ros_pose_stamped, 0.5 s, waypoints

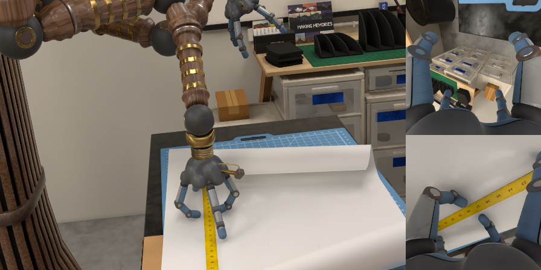R 528 -320 3, 0 0 -100, -98 -20 0, 43, tips 0 -31 162, 146 0 158, 0 31 163, -146 0 158. L 780 382 325, 43 8 -90, -55 -76 -34, 195, tips 0 110 179, 110 0 179, 0 -110 179, -110 0 179. Camera 514 -1871 854, 1 93 -37, 99 -5 -9
right_pose: {position: {x: 0.5282, y: -0.3202, z: 0.0034}, orientation: {x: 0.774, y: -0.634, z: 0.000, w: 0.001}}
right_gripper: {position: 0.0428}
right_thumb: {thumb_x: 0.0000, thumb_y: -0.0311, thumb_z: 0.1625}
right_index: {index_x: 0.1457, index_y: 0.0000, index_z: 0.1578}
right_middle: {middle_x: -0.0002, middle_y: 0.0313, middle_z: 0.1626}
right_ring: {ring_x: -0.1457, ring_y: 0.0000, ring_z: 0.1578}
left_pose: {position: {x: 0.7797, y: 0.3824, z: 0.3248}, orientation: {x: -0.918, y: 0.327, z: -0.194, w: 0.115}}
left_gripper: {position: 0.1954}
left_thumb: {thumb_x: 0.0000, thumb_y: 0.1097, thumb_z: 0.1789}
left_index: {index_x: 0.1097, index_y: 0.0000, index_z: 0.1789}
left_middle: {middle_x: 0.0000, middle_y: -0.1098, middle_z: 0.1788}
left_ring: {ring_x: -0.1098, ring_y: 0.0000, ring_z: 0.1788}

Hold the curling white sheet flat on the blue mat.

right_pose: {position: {x: 0.5282, y: -0.3203, z: 0.0028}, orientation: {x: 0.773, y: -0.634, z: 0.000, w: 0.001}}
right_gripper: {position: 0.0295}
right_thumb: {thumb_x: 0.0000, thumb_y: -0.0235, thumb_z: 0.1628}
right_index: {index_x: 0.1452, index_y: 0.0000, index_z: 0.1574}
right_middle: {middle_x: 0.0002, middle_y: 0.0263, middle_z: 0.1631}
right_ring: {ring_x: -0.1452, ring_y: 0.0000, ring_z: 0.1574}
left_pose: {position: {x: 0.7799, y: 0.3821, z: 0.3250}, orientation: {x: -0.918, y: 0.327, z: -0.194, w: 0.115}}
